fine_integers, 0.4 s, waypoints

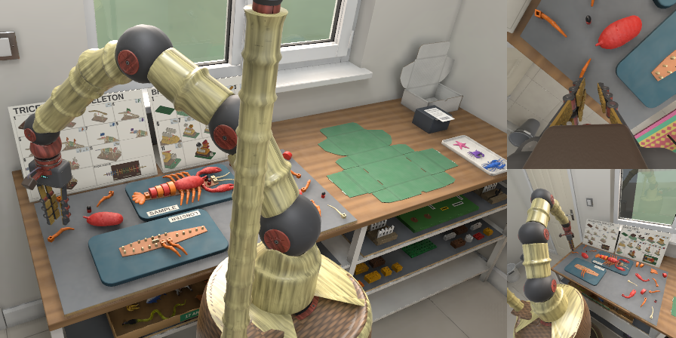R 651 225 104, -1 -1 -100, -85 -53 1, 26. Base. Camera -407 604 1000, 56 -61 -56, -69 -72 9
65115,22463,10357,27367,-15228,-23,2600,0,0,0

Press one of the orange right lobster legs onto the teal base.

67647,24998,6317,26567,-16783,-25,2600,20,11,1
